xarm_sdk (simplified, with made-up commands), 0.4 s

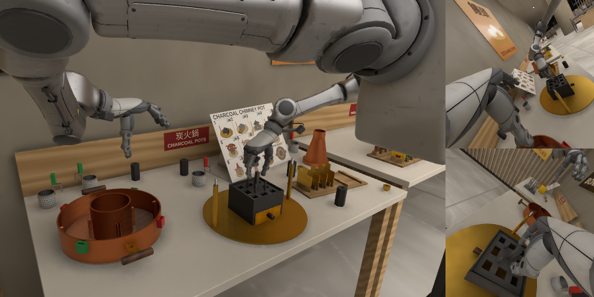R 508 2 147, 0 4 -100, 1 100 4, 28, tips 14 20 134, 16 81 135, 7 47 77, -11 43 70. L 543 361 320, 14 -40 -90, -30 85 -43, 104, tips 8 15 130, 25 -117 132, 7 -118 133, -11 -118 129. Base. Camera -199 653 577, 76 -55 -34, -57 -82 3
right.set_servo_cartesian([508.3, 1.5, 147.4, 177.8, -0.3, 179.4])
right.set_gripper_position(226)
right.move_thumb(13.6, 20.3, 133.6)
right.move_index(16.3, 81.5, 135.2)
right.move_middle(7.2, 46.7, 76.7)
right.move_ring(-10.7, 43.3, 70.2)
left.set_servo_cartesian([542.9, 361.2, 319.6, -154.7, 0.1, -160.7])
left.set_gripper_position(850)
left.move_thumb(8.2, 14.9, 130.4)
left.move_index(25.3, -117.2, 132.5)
left.move_middle(6.7, -117.7, 132.8)
left.move_ring(-11.1, -118.4, 128.6)
base.move(0.0, 0.0, 0.0)

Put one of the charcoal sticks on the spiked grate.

right.set_servo_cartesian([508.0, 1.3, 153.9, 177.8, -0.3, 179.4])
right.set_gripper_position(232)
right.move_thumb(13.7, 20.2, 133.7)
right.move_index(16.4, 81.6, 135.3)
right.move_middle(7.1, 46.9, 79.4)
right.move_ring(-10.7, 43.3, 71.2)
left.set_servo_cartesian([543.0, 361.3, 319.5, -154.7, 0.1, -160.7])
left.move_thumb(7.9, 14.9, 130.4)
left.move_index(25.2, -116.5, 132.7)
base.move(-0.1, 0.0, 0.0)
